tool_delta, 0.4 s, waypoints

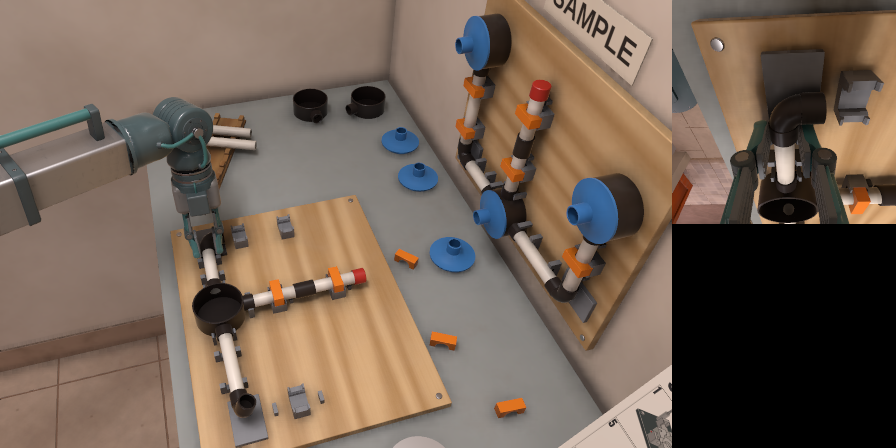R -215 766 684, 5 98 -20, 96 1 28, 25. Base. Camera 1662, 1 72 69, 100 -1 0

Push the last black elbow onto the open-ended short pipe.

R503498500481499504488 B500500500
